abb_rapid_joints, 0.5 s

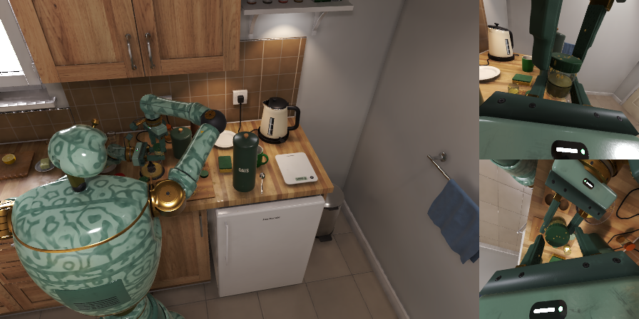R joints 120 40 -111 99 140 -101 142, 468 -202 271, 1 0 -100, 83 55 1, 60. L joints 57 -2 -60 61 -65 57 82, 462 -215 226, -17 -98 1, -98 17 1, 40. Torso joints 423. Base. Camera -711 -297 1215, 73 -16 -67, -20 -98 2
T_ROB_R: MoveAbsJ [120.3,39.7,-110.7,99.0,140.5,-101.1,142.3], vmax, fine, tool0;
T_ROB_R: g_MoveTo 60.3;
T_ROB_L: MoveAbsJ [57.2,-2.5,-60.0,61.2,-65.3,56.8,81.5], vmax, fine, tool0;
T_ROB_L: g_MoveTo 40.1;
Set_torso [422.8];
Set_base [0.0,0.0,0.0];

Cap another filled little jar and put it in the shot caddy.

T_ROB_R: MoveAbsJ [114.9,41.2,-103.3,99.4,139.6,-106.9,112.8], vmax, fine, tool0;
T_ROB_L: MoveAbsJ [57.3,-2.5,-60.0,61.1,-65.2,56.8,81.5], vmax, fine, tool0;
T_ROB_L: g_MoveTo 30.3;
